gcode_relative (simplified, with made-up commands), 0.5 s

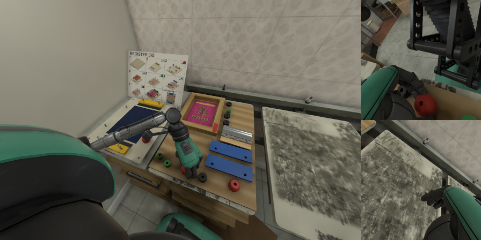R 447 -328 956, 1 -2 -100, 100 -1 1, 96, tips 15 -12 123, 21 106 124, 4 106 125, -13 107 122, -28 104 102. L 288 166 825, -1 -1 -100, 53 85 -1, 33, tips 15 -21 125, 24 -70 126, 7 -69 126, -10 -40 66, -21 -39 60. Base. Head 30 38. Camera 119 71 1287, 60 38 -71, 49 -87 -4

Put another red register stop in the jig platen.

T2 G91 G1 X0.4 Y1.2 Z34.8 A0.0 B0.0 C0.0 S15.5
T2 M100 (thumb) 1.0 -15.4 -3.7
T2 M100 (index) -1.1 6.6 -2.0
T2 M100 (middle) -0.2 5.6 -2.0
T2 M100 (ring) 0.1 0.0 -5.5
T2 M100 (little) 1.1 -0.5 -3.5
